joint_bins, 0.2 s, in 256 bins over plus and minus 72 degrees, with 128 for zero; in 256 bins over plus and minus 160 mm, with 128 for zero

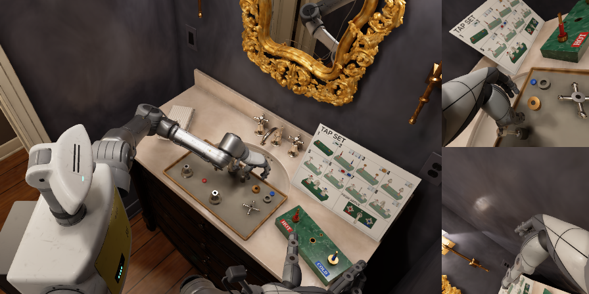R joints 60 33 -2 139 36 -101 122, 583 -144 688, 50 85 -13, 86 -51 -3, 104, tips 9 -10 133, 25 112 135, 7 113 135, -11 113 131. L joints 1 66 -24 111 30 -53 51, 540 498 70, -1 0 -100, -99 -16 1, 44, tips 14 -20 134, 25 -81 135, 6 -81 135, -11 -43 71. Torso joints 921. Base. Camera 402 -435 1288, -1 67 -74, 100 0 -1

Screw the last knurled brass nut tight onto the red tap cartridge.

128 128 128 128 128 128 128 255 128 128 128 128 128 128 128 128 128 128 128 128 129 124 127 127 123 127 130 109 128 128 128 128 128 128 128 128 128 128 128 128 128 128 128 128
